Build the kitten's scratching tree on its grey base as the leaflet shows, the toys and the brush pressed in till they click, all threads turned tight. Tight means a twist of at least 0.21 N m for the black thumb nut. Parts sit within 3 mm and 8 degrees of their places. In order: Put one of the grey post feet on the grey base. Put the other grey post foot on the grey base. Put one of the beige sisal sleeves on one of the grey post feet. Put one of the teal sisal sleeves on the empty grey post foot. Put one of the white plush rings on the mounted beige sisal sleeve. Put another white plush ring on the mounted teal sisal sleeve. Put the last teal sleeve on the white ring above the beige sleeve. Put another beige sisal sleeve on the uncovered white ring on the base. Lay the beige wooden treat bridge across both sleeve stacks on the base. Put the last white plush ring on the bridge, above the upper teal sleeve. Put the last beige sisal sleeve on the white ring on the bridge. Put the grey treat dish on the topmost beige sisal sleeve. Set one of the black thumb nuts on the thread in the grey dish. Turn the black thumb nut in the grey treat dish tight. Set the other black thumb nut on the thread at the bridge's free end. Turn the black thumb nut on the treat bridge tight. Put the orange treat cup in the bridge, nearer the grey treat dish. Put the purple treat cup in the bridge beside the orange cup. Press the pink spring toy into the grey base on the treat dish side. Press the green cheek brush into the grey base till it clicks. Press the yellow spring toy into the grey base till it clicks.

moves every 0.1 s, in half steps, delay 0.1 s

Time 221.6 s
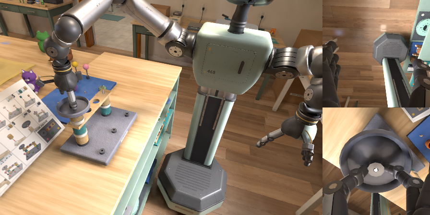C539 R422630409501600501457499590023t500478644i523592638m500519646r477595636e460538473 L616632363500600501405500532126t500576645i523426647m500426647r477426647e685542386

R502498502502604500500i500493504r500493504
R502498502502604502500r500493504e497506495
R502498502500604502500i500495503r500493504
R500496502500604500500i500495502r500493504e501500494
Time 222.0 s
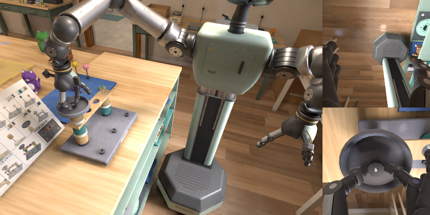C539 R422630409501600501532498595023t500478645i523585642m500519646r477586641e457541474 L616632363500600501405500532126t500576645i523426647m500426647r477426647e685542386

R500498502500604500500e504494489
R500498502502604500500
R502498502502602500500i500498501r500498501e501500494
R502498502500602500500
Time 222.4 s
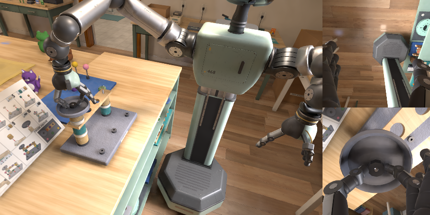C539 R422630409501600501590499544023t500479644i523580644m500519646r477580645e457542474 L617632363500600501405500532126t500576645i523426647m500426647r477426647e685542386

R502498502500604502500e503498495
R501498504502604500500
R501498504502602500500e504494491
R502498502500604500500
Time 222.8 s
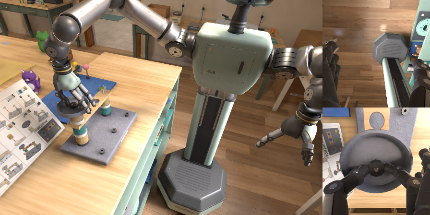C539 R422630409501600501596500471023t500479644i523578645m500519646r477579645e457542474 L616632363500600501405500532126t500576645i523426647m500426647r477426647e685543386

R502498502500602502500e503496495
R501498504500602500500
R501498504502604500500e502498492
R502498502502606500500e502498492
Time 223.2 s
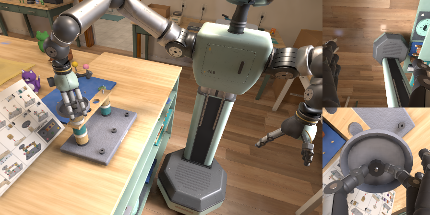C539 R422630409501600501548500413023t500479644i523578645m500519646r477579645e457542474 L616632363500600501405500532126t500576645i523426647m500426647r477426647e685543386

R502498502502606500500e504496493
R502498502500604500500
R502498502500602502500e501500496
R502498502500602502500
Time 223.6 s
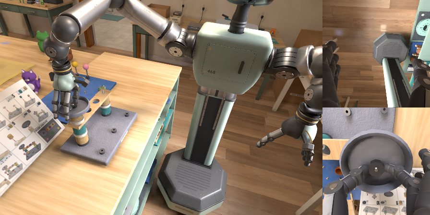C539 R422630409501600501472501404023t500479645i523578645m500519646r477579645e456542474 L616632363500600501405500532126t500576645i523426647m500426647r477426647e685542386

R502498502502602500500e504498493
R502498502500604500500
R502498502500596500500
R502498502500562500500
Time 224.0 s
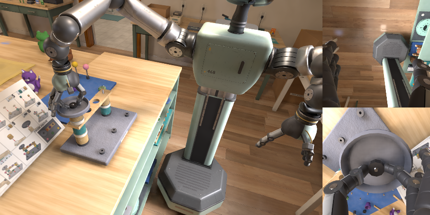C539 R422630409500600501413501450023t500479645i523578645m500519646r477579645e456542474 L616632363500600501405500532126t500576645i523426647m500426647r477426647e685542386

hold
hold
R502498502500500500500
Rt500508497m500489496
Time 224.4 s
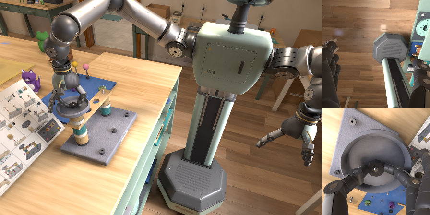C539 R422630409500600501403501475023t500479645i523578645m500519646r477579645e455544475 L616632363500600501405500532126t500576645i523426647m500426647r477426647e685542386

R502498502500502500500t500503499m500496499
R502498502500504500500t500499500m500501500
R502498502500504500500
Rt500499500m500501500
Rt500499500m500501500
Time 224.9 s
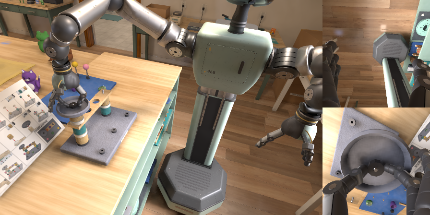C539 R422630409501600501403501477026t500477645i523578645m500520646r477579645e455544475 L616632363500600501405500532126t500576645i523426647m500426647r477426647e685542386

R502498502500490500500t500497500m500503500
R504498503500454500500t500495500i500508496m500505500r500508496
R504498501500416500500t500495500i500515491r500514492
R504496501498398500500t500497500i500519488r500517489
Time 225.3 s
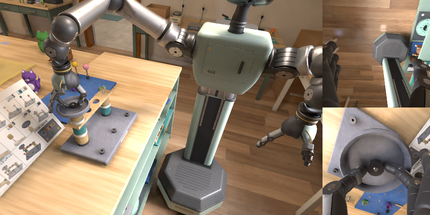C539 R422631410501600501407501464031t500474645i523579645m500523646r477580644e456543474 L616632363500600501405500532126t500576645i523426647m500426647r477426647e685542386

R502496502498396500500t500499500i500515490m500502500r500515489
R502498502500396500500i500511492r500511492
R502498502500396500500i500506495r500507494e522474484
R502498500498394500500i500504497r500504497
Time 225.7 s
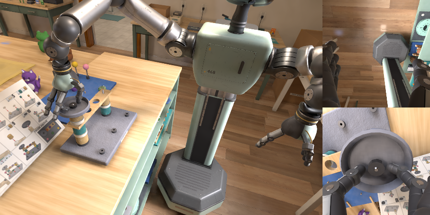C539 R422630409501600501458501409037t500472645i523598633m500526647r477598633e459539473 L616632363500600501405500532126t500576645i523426647m500426647r477426647e685542386

R504498501498398500500e510490490
R504498503500396500500i500501499r500501499e504496493
R502498502500396500500e502498492
R502498502500394500500e499500494
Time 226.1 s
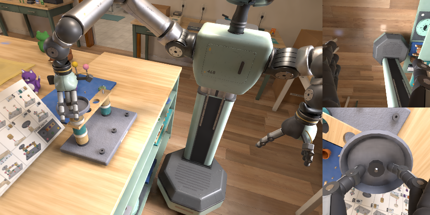C539 R422630409501600501534501406037t500472645i523603629m500526647r477603629e462536472 L616632363500600501405500532126t500576645i523426647m500426647r477426647e685543386

R502498502500394500500i500503497r500503497
R502498502498394500500r500503497e501502494
R502498502498396500500i500504496r500503497e496508497
R502498502500396500500i500504496e497504495
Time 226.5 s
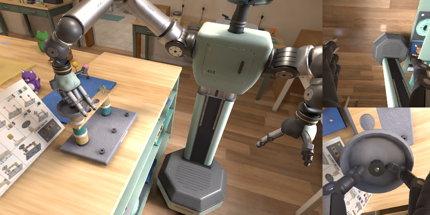C539 R422630409500600501591500458037t500472645i523600632m500526647r477600632e462535472 L616632363500600501405500532126t500576645i523426647m500426647r477426647e685542386

R502496500500394500500e499500494
R502498500500396500500r500503498e502500492
R502498502500396500500e501500494
R504498503498396500500r500504496e501500496
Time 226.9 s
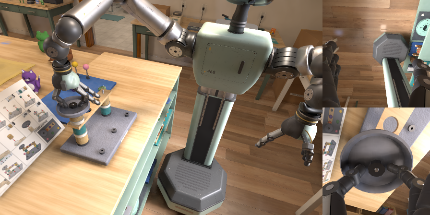C539 R422630409501600501594499535037t500472645i523600631m500526647r477599632e462535472 L616632363500600501405500532126t500576645i523426647m500426647r477426647e685542386

R504498503498396500500r500502498e501502496
R502498502500396500500e499502494
R502496500500396500500e499502494
R502498500500396500500e502498492
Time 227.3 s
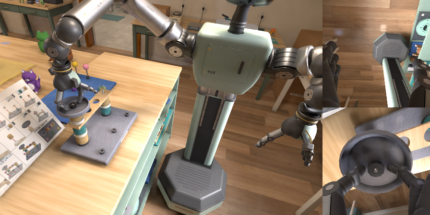C539 R422630409501600501542499591037t500472645i523600631m500526647r477602629e462535472 L616632363500600501405500532126t500576645i523426647m500426647r477426647e685542386

R502500502498396500500e501500494
R504498503498396500500e498504498
R504498503500396500500e499502496
R502496502500394500500e499502494
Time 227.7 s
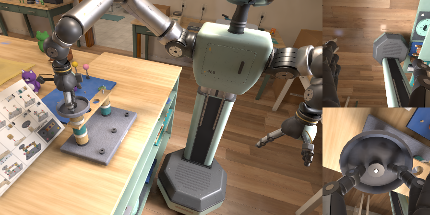C539 R422631409501600501467499594037t500472645i523600631m500526647r477603629e462535472 L616632363500600501405500532126t500576645i523426647m500426647r477426647e685543386

R502498502500396500500
R502500502498398500500
R504496501498402500500
R504496501500438500500
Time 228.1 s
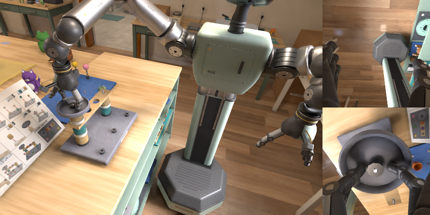C539 R421631409500600501410500543037t500472645i523600631m500526647r477603629e464533471 L616632363500600501405500532126t500576645i523426647m500426647r477426647e685543386

R502496502500478500500
hold
hold
hold
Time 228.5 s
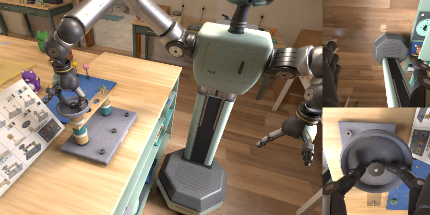C539 R422630409501600501401500517037t500472645i523600631m500526647r477603629e465531470 L616632363500600501405500532126t500576645i523426647m500426647r477426647e685542386

hold
R504498501500502500500t500504500i500503498m500497500
R504498501500504500500t500505500m500495500e494508499
R502498502500506500500t500505500
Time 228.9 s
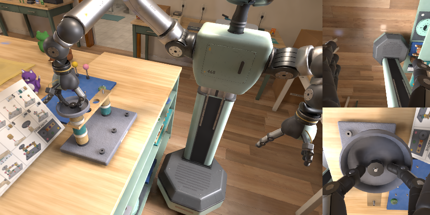C539 R422630409501600501402500517036t500472645i523600631m500526647r477603629e465532470 L616632363500600501405500532126t500576645i523426647m500426647r477426647e685542386

R502498502500506500500t500505500m500495500
R502498502500506500500t500505500m500495500
R502498502500514500500t500499500m500498500
R502498502500548500500t500508497i500498502m500488496r500498502
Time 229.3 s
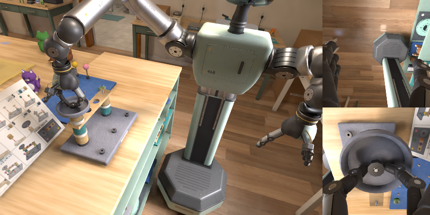C539 R422630409501600501402501522027t500477645i523602629m500522647r477603629e464533470 L616632363500600501405500532126t500576645i523426647m500426647r477426647e685543386

R502498502500584500500t500516494i500494505m500477490r500494505
R502500502502598500500t500522491m500469485
R502498502502602502500i500494505m500471486r500494505
R502498500500602502500t500521491i500494505r500494505
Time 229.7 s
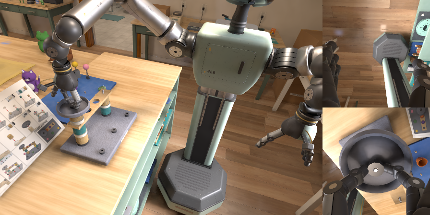C539 R422631410501600501427500568022t500478644i523598633m500518646r477598633e462536472 L616632363500600501405500532126t500576645i523426647m500426647r477426647e685543386

R502498502500602500500t500521492i500494505r500494505
R500498502500602500500t500520492i500493505m500471486r500493505e482526500
R500498502502602500500
R502498502502604500500e493510494
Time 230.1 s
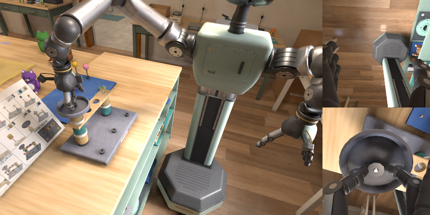C539 R422631409501600501494499600022t500479644i523592638m500518646r477592638e458540474 L616632363500600501405500532126t500576645i523426647m500426647r477426647e685543386

R502498502502604500500i500497502r500497502e499502494
R500498502500602502500i500497502r500496502e501498494
R500498502500604502500
R502498502500602500500e502500492
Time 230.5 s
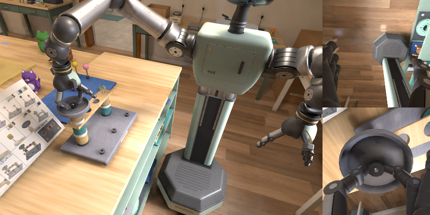C539 R422631409501600501566499575022t500479644i523588641m500519646r477587641e457542474 L616632363500600501405500532126t500576645i523426647m500426647r477426647e685543386

R499498504500602500500r500497502
R501498504502602500500r500496502e502498492
R501498504502604500500e504494491
R501498504502602500500i500501499r500499500
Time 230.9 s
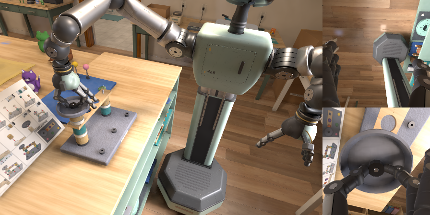C539 R422631409501600501600499508022t500479644i523586642m500519646r477583643e457542474 L616632363500600501405500532126t500576645i523426647m500426647r477426647e685543386

R501498504500602500500r500498500e501500494
R501498504500604500500i500500499r500498501
R501498504500604502500i500498501r500497501e501498494
R502498502502604500500i500496502
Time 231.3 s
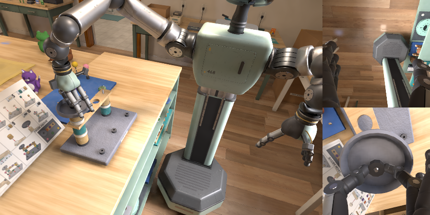C539 R422631409501600501578500437022t500480644i523586641m500519646r477580644e457542474 L616632363500600501405500532126t500576645i523426647m500426647r477426647e685543386

R502498502502602500500i500494503m500470486e504496491
R502498502500604500500
R502498502500604502500e503498496
R502498502500602500500i500497501
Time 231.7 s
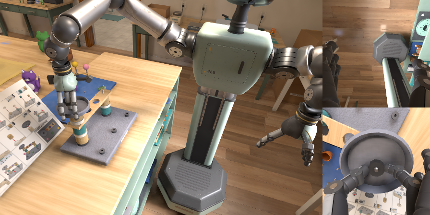C539 R422631409501600501511501401022t500480644i523581644m500519646r477578645e457542474 L616632363500600501405500532126t500576645i523426647m500426647r477426647e685542386

R502498502502604500500e502498492
R502498502502604500500
R502498502502604502500e503496495
R502498502500604500500
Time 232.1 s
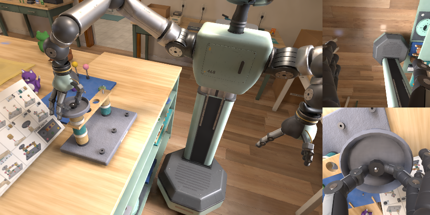C539 R422631409501600502439502421022t500480644i523578645m500519646r477578645e456542474 L616632363500600501405500532126t500576645i523426647m500426647r477426647e685542386

R502498502500596500500
R502498502500562500500
hold
R502498502500504500500
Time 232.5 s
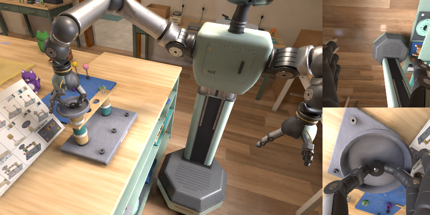C539 R422631409501600501404501473021t500479644i523578645m500519646r477578645e455544475 L616632363500600501405500532126t500576645i523426647m500426647r477426647e685542386

hold
hold
R502498502500502500500t500515494m500477490
R502498502500504500500t500505499m500492498
R502498502500506500500t500499500m500500501
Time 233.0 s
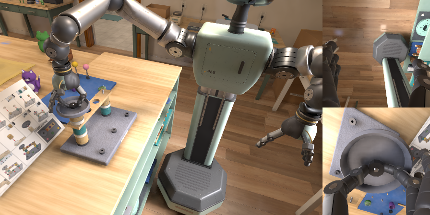C539 R422631409501600501403501475022t500479644i523578645m500519646r477578645e455544475 L616632363500600501405500532126t500576645i523426647m500426647r477426647e685542386

Rm500501500
R502498502500500500500
R502498502500490500500t500500499m500501499
R502498500500456500500t500498500m500503500
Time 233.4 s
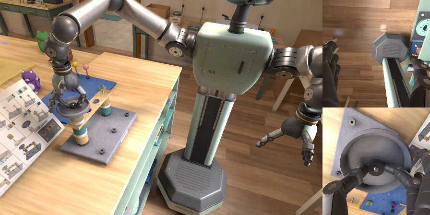C539 R422631410501600501403501477026t500477645i523578645m500521647r477578645e455544475 L616632363500600501405500532126t500576645i523426647m500426647r477426647e685542386

R502498500500418500500t500495500i500508496m500506500r500508496
R504498503498402500500t500494500i500516491m500505500r500514492e519476490
R504498503498400500500t500494500i500517490r500514492
R502496502498396500500t500498500i500516490r500513492
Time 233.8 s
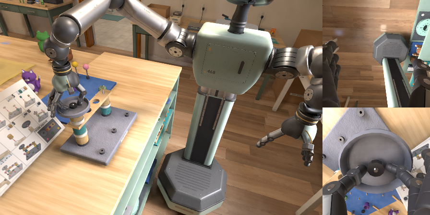C539 R422631409501600501426502433034t500473645i523584642m500525646r477584642e457541474 L616632363500600501405500532126t500576645i523426647m500426647r477426647e685543386

R502496500500396500500i500510492r500510493
R502498500500400500500i500507494r500509494
R502498502498400500500r500507495e508490491
R502498502498398500500i500503498e503496496
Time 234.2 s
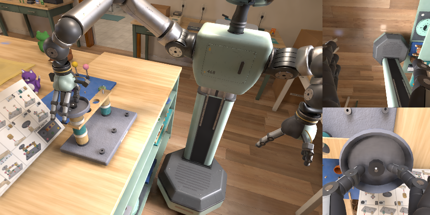C539 R422631409501600502494502400038t500471645i523600631m500526646r477598633e461536471 L616632363500600501405500532126t500576645i523426647m500426647r477426647e685543386

R502498502500404500500e499502496
R502498502500440500500r500501499
R502498502500480500500
hold
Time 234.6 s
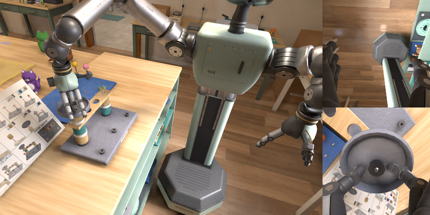C539 R422631409501600501554501416037t500471645i523603629m500526646r477601631e461536472 L616632363500600501405500532126t500576645i523426647m500426647r477426647e685542386

hold
R504498503500502500500t500501500m500499500
R504498501500504500500t500504500m500496500
R504498501500506500500
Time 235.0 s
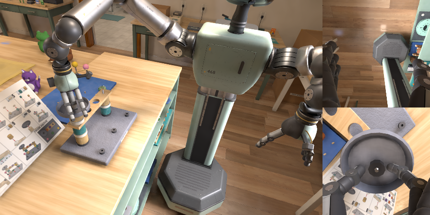C539 R422631409501600501554501416037t500471645i523603629m500526646r477601631e461536472 L616632363500600501405500532126t500576645i523426647m500426647r477426647e685542386

R502498502500506500500t500504500m500496500
R502498502500508500500t500504500m500496500
R504498501500514502500t500504500m500496500
R504498501500540502500t500504500m500501500
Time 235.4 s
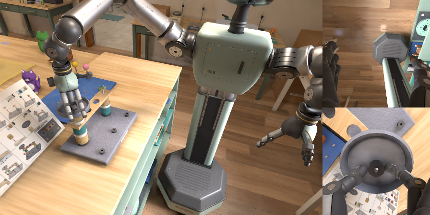C539 R422631409501600501549501413028t500476645i523603629m500522646r477601631e461536472 L616632363500600501405500532126t500576645i523426647m500426647r477426647e685542386

R502498502500566500500t500502500m500496499r500501499
R502498502500548500500t500510496i500497502m500484494r500499501
R502498502500518500500t500517493i500494505m500473488r500496503
Rt500519492i500494505m500470486r500493506
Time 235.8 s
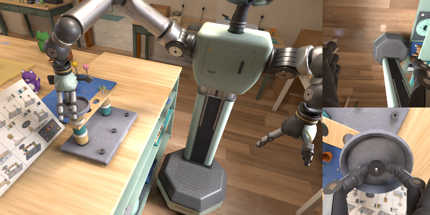C539 R422631409500600501518501402023t500479644i523601631m500519646r477600631e459538473 L616632363500600501405500532126t500576645i523426647m500426647r477426647e685542386

Rt500519492i500494505r500493505
R504496503500506500500i500494505r500494505
R502496502500542500500i500493505r500493505
R502496502500574500500i500493505r500493504
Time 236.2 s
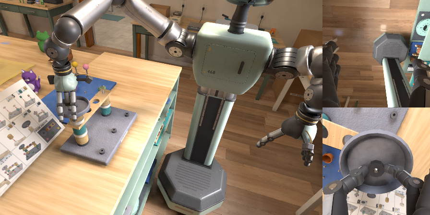C539 R422631409501600501512501401022t500479644i523594636m500518645r477593637e459538473 L616632363500600501405500532126t500576645i523426647m500426647r477426647e685542386

R504496503500556500500
Ri500496503r500496502
Ri500498501r500494503
hold
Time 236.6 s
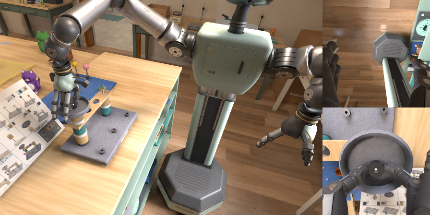C539 R422631409501600501481501402022t500479644i523588641m500518645r477586641e457541474 L616632363500600501405500532126t500576645i523426647m500426647r477426647e685542386

Ri500501499r500494503
hold
Rr500496501
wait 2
R504494503502544502500
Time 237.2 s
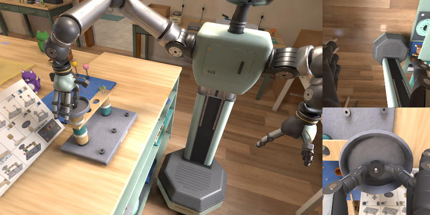C539 R422631409501600501481501402022t500479644i523584643m500519645r477577645e457541474 L616632363500600501405500532126t500576645i523426647m500426647r477426647e685542386

R504494503502580502500e495508497
R504496503500560500500
R504496503500524500500
R504496503500506500500
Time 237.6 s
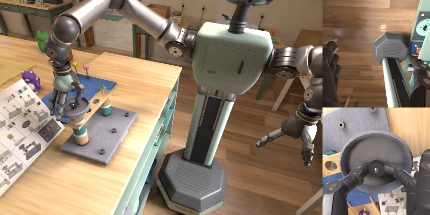C539 R422631409501600501447501415022t500479644i523584643m500519646r477577645e456542474 L616632363500600501405500532126t500576645i523426647m500426647r477426647e685542386

hold
R504496503500510500500
R504496503500544500500e506496493
R504496503500576500500
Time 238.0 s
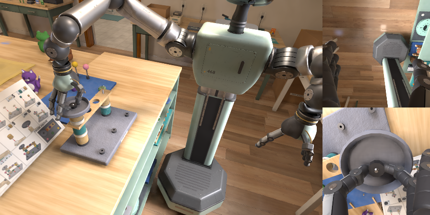C539 R422631409501600501444501417022t500479644i523584643m500519646r477577645e456542474 L616632363500600501405500532126t500576645i523426647m500426647r477426647e685542386

R504496503502558500500e502500492
R501496504502526500500
hold
hold
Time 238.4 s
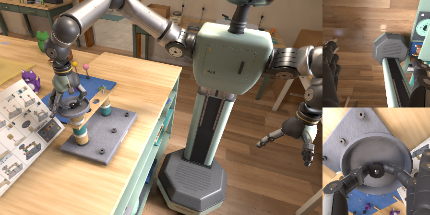C539 R422631408501600501419502442021t500480644i523584643m500519646r477577645e457542474 L617632362500600501405500532126t500576645i523426647m500426647r477426647e685542386

Rt500513495i500504498m500477490
Rt500505499i500501499m500492498
Rt500499500i500499500m500500501
Ri500499501m500501500
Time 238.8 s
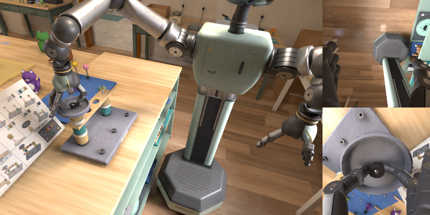C539 R422631409501600501418502442022t500480644i523586642m500520646r477577645e457542474 L617632362500600501405500532126t500576645i523426647m500426647r477426647e685542386

Ri500497502
Rt500499500m500499499
Rt500497500i500503499m500501499r500505498
Rt500493500i500509494m500504499r500511495
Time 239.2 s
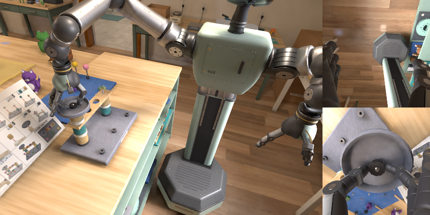C539 R422630410501600501418502443027t500478644i523583644m500523647r477577645e457542474 L616632363500600501405500532126t500576645i523426647m500426647r477426647e685542386

Rt500492500i500512492m500505499r500514493
Rt500495501i500508494m500504500r500516490
Ri500511491r500514490
Ri500508493r500511492
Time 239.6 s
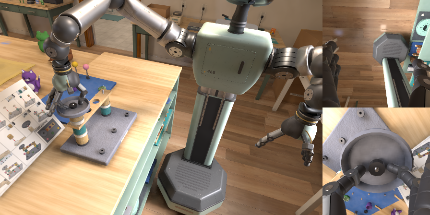C539 R422631410501600502418502443038t500471644i523592638m500527646r477591638e457542474 L616632363500600501405500532126t500576645i523426647m500426647r477426647e685542386

Ri500508493r500507495
Ri500505496
R502494500r500501499
R502474502i500502499
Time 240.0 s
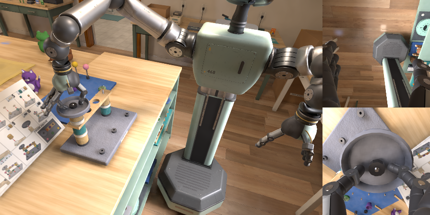C539 R422631409501600502418502443039t500471645i523601630m500528646r477602630e457542474 L616632363500600501405500532126t500576645i523426647m500426647r477426647e685542386

R501454506
R493442523r500502498e525464505
R482442545e527462518
R469460571e515476536
